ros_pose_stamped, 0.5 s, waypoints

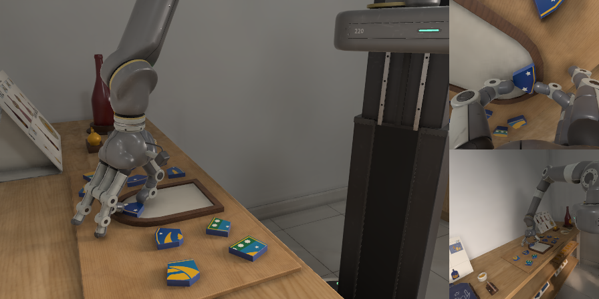R 523 -349 31, 4 -10 -99, 100 8 3, 35, tips 0 -30 158, 30 94 176, 0 28 160, -30 105 172. Camera 904 282 387, -70 -64 -31, -68 74 -1
pose: {position: {x: 0.5230, y: -0.3491, z: 0.0305}, orientation: {x: 0.677, y: 0.734, z: -0.025, w: 0.047}}
gripper: {position: 0.0354}
thumb: {thumb_x: 0.0000, thumb_y: -0.0303, thumb_z: 0.1581}
index: {index_x: 0.0303, index_y: 0.0941, index_z: 0.1760}
middle: {middle_x: 0.0000, middle_y: 0.0284, middle_z: 0.1605}
ring: {ring_x: -0.0303, ring_y: 0.1048, ring_z: 0.1724}

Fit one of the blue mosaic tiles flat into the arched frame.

gripper: {position: 0.0400}
thumb: {thumb_x: 0.0000, thumb_y: -0.0323, thumb_z: 0.1581}
index: {index_x: 0.0303, index_y: 0.1101, index_z: 0.1680}
middle: {middle_x: 0.0000, middle_y: 0.0304, middle_z: 0.1605}
ring: {ring_x: -0.0303, ring_y: 0.1126, ring_z: 0.1665}
